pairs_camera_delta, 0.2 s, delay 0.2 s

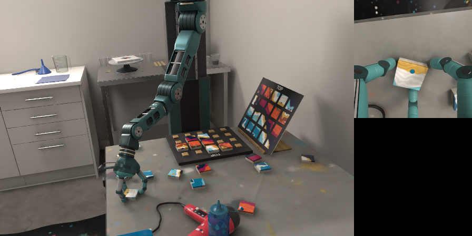R -184 291 1157, 6 93 37, 39 -37 85, 70, tips 0 -44 152, 37 22 152, -38 22 152. Base. Camera 705, -6 -93 -37

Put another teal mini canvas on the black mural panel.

position x=+0 y=-1 z=+0 grip=-10 thumb thumb_x=+0 thumb_y=+5 thumb_z=+0 index index_x=-4 index_y=-2 index_z=+0 middle middle_x=+4 middle_y=-2 middle_z=+0
